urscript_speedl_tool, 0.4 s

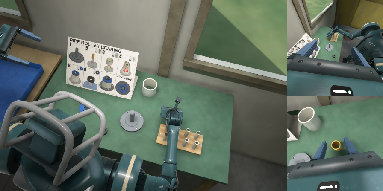R 227 1166 698, 4 69 72, 100 1 -6, 56. L -375 699 650, 91 40 -9, -13 8 -99, 110. Base. Camera 1262, 6 83 55, 100 -7 0

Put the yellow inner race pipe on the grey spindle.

speedl(in_tool([-0.013, -0.001, 0.021, 0.00, 0.00, 0.00]), a=5) # right
rq_move(125) # right
speedl(in_tool([0.000, 0.000, 0.000, 0.00, 0.00, 0.00]), a=5) # left
rq_move(0) # left
set_base([0.000, 0.000, 0.000])
